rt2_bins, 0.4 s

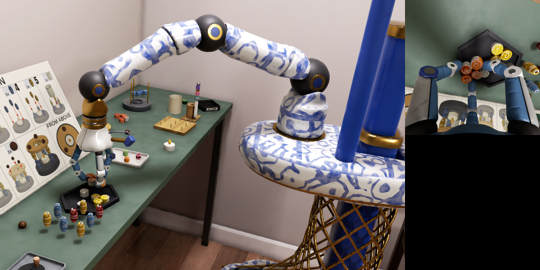R 580 323 828, -1 -1 -100, 36 93 -1, 43, tips 0 -30 146, 24 14 146, -26 14 146. Base. Camera 159 1282 1405, 14 -91 -39, -98 -19 10

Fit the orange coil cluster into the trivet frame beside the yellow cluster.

0 128 129 125 127 128 128 205 128 128 128 129 127 128 128 128 128 128 128 128
